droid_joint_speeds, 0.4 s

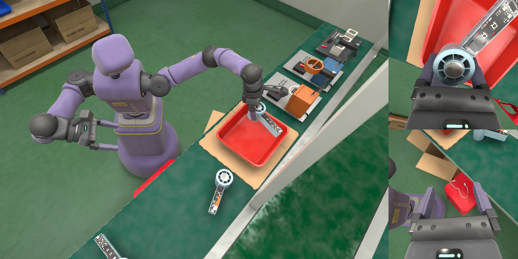R joints 111 13 -37 77 -71 92 -24, 414 54 196, -12 84 -53, 99 14 0, 68. L joints 53 120 -23 77 -81 95 38, 259 537 110, 13 31 -94, 91 -42 0, 57. Torso joints 65. Camera 753 273 778, -53 4 -85, 3 100 2

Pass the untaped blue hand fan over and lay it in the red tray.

[0.00, 0.00, 0.00, 0.00, 0.00, 0.00, 0.00, 0.00, 0.40, -0.02, -0.63, 0.42, -0.10, -0.34, 0.23, 0.31, 0.000]
